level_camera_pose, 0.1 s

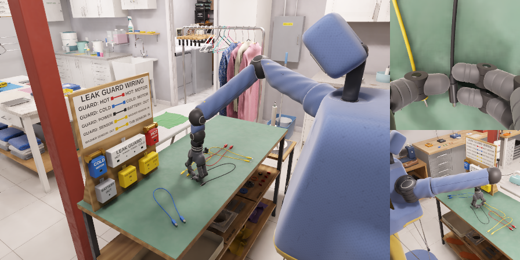R -17 840 1261, -6 100 7, 65 9 -75, 5, tips 0 -18 159, 15 6 160, -15 14 159. Base. Camera 843, -1 40 91, 100 2 0
R496710565494600507565509425005t500500500i500500500m500500500 B500500500

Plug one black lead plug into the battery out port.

R496711565494600507565509425000t500505498i500499499m500498500
